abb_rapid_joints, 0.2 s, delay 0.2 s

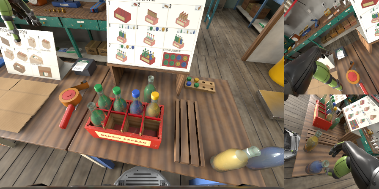R joints 119 126 -89 116 118 -99 -53, 192 -468 258, 0 0 -100, 61 79 0, 42, tips 15 18 124, 24 75 125, 7 76 126, -10 40 66, -21 40 59. L joints 106 63 -70 87 80 -91 22, 521 386 417, 0 0 -100, -100 -1 0, 96, tips 15 12 123, 21 -106 124, 4 -106 125, -13 -107 122, -28 -104 102. Torso joints 458. Base. Head 0 52. Camera 96 0 600, 62 0 -78, 0 -100 0
T_ROB_R: MoveAbsJ [118.7,126.0,-89.5,115.9,117.6,-98.6,-53.0], vmax, fine, tool0;
T_ROB_R: g_MoveTo 42.2;
T_ROB_R: Set_thumb [15.1,18.4,124.0];
T_ROB_R: Set_index [24.0,75.5,125.3];
T_ROB_R: Set_middle [6.7,75.8,125.5];
T_ROB_R: Set_ring [-9.7,40.2,65.8];
T_ROB_R: Set_little [-21.0,39.6,59.0];
T_ROB_L: MoveAbsJ [105.6,63.0,-69.8,86.7,80.4,-90.5,22.4], vmax, fine, tool0;
T_ROB_L: g_MoveTo 96.0;
T_ROB_L: Set_thumb [15.1,12.0,123.1];
T_ROB_L: Set_index [21.1,-105.6,124.2];
T_ROB_L: Set_middle [4.0,-106.2,125.3];
T_ROB_L: Set_ring [-12.5,-106.9,121.5];
T_ROB_L: Set_little [-28.1,-104.4,102.2];
Set_torso [457.8];
Set_base [0.0,0.0,0.0];
Set_head [0.1,51.6];

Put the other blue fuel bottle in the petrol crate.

T_ROB_R: MoveAbsJ [118.3,127.0,-91.6,116.0,116.4,-97.1,-54.5], vmax, fine, tool0;
T_ROB_R: g_MoveTo 40.6;
T_ROB_R: Set_thumb [15.1,20.3,124.0];
T_ROB_R: Set_index [24.0,73.0,125.2];
T_ROB_R: Set_middle [6.7,73.3,125.5];
T_ROB_R: Set_ring [-9.8,40.1,65.8];
T_ROB_R: Set_little [-21.6,39.5,58.4];
Set_head [0.0,51.5];
